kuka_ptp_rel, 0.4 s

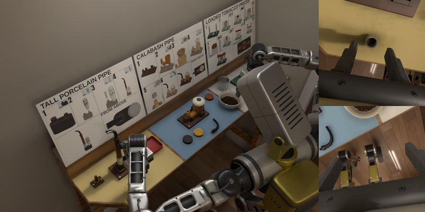R joints 129 44 -108 102 -61 94 -125, 410 -191 182, 0 0 -100, 0 -100 0, 110. L joints 114 94 -105 119 93 -98 40, 318 414 50, 0 0 -100, 24 -97 0, 48. Torso joints 266. Base. Camera -312 658 1109, 63 -33 -70, -47 -88 0

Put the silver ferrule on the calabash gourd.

L: PTP_REL {A1 -0.63, A2 0.24, A3 -0.45, A4 -0.07, A5 -0.56, A6 0.94, A7 -0.35}
